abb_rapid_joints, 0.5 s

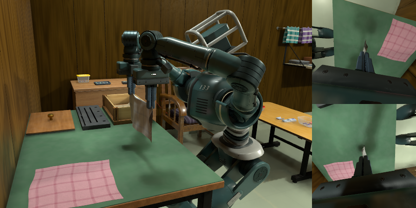R joints 129 8 -99 74 -53 98 -26, 431 9 230, 1 0 -100, -100 -3 -1, 2. L joints 136 44 -107 94 -57 103 -40, 421 224 230, 0 -1 -100, 100 2 0, 2. Torso joints 218. Base. Camera 690 1008 458, -33 -91 -26, -94 34 2
T_ROB_R: MoveAbsJ [128.8,8.2,-98.9,74.0,-52.6,97.8,-26.0], vmax, fine, tool0;
T_ROB_R: g_MoveTo 1.9;
T_ROB_L: MoveAbsJ [135.7,44.3,-107.3,93.9,-56.5,103.4,-39.9], vmax, fine, tool0;
T_ROB_L: g_MoveTo 1.9;
Set_torso [217.7];
Set_base [0.0,0.0,0.0];

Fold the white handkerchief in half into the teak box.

T_ROB_R: g_MoveTo 0.0;
T_ROB_L: g_MoveTo 0.0;
Set_base [-1.4,-78.8,0.0];
